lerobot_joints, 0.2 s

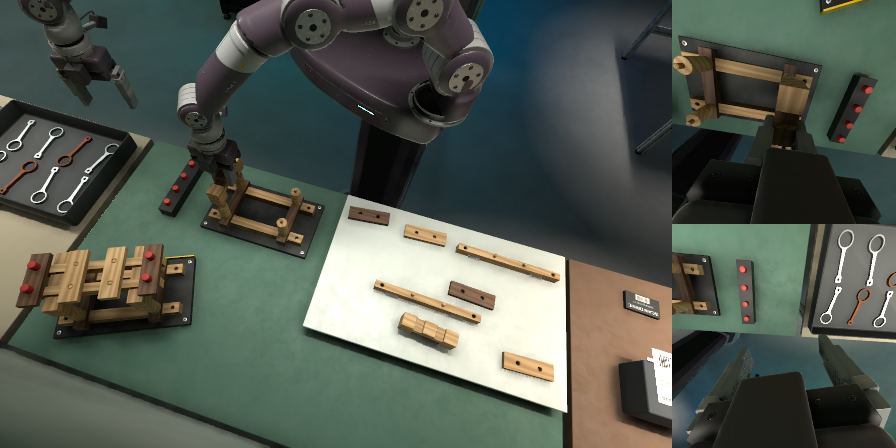R joints 25 53 -8 85 0 50 -64, 510 -397 224, 0 0 -100, 64 -77 0, 94. L joints -39 43 41 52 0 44 64, 435 -119 116, 0 0 -100, 42 -91 0, 30. Torso joints 879. Base. Camera 650 388 819, -38 -28 -88, -67 74 5
{"right_j1.pos": 24.7, "right_j2.pos": 53.0, "right_j3.pos": -8.4, "right_j4.pos": 85.3, "right_j5.pos": -0.1, "right_j6.pos": 50.0, "right_j7.pos": -64.3, "right_grip.pos": 100, "left_j1.pos": -39.3, "left_j2.pos": 42.9, "left_j3.pos": 40.9, "left_j4.pos": 52.1, "left_j5.pos": 0.1, "left_j6.pos": 44.2, "left_j7.pos": 64.2, "left_grip.pos": 32, "t1.pos": 878.5, "forward.pos": 0.0, "left.pos": 0.0, "turn_left.pos": 0.0}

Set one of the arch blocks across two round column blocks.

{"right_j1.pos": 24.7, "right_j2.pos": 53.0, "right_j3.pos": -8.4, "right_j4.pos": 85.3, "right_j5.pos": -0.1, "right_j6.pos": 50.0, "right_j7.pos": -64.3, "right_grip.pos": 100, "left_j1.pos": -39.3, "left_j2.pos": 43.8, "left_j3.pos": 41.1, "left_j4.pos": 51.8, "left_j5.pos": 0.1, "left_j6.pos": 43.4, "left_j7.pos": 64.2, "left_grip.pos": 21, "t1.pos": 878.5, "forward.pos": 0.1, "left.pos": 0.0, "turn_left.pos": 0.0}
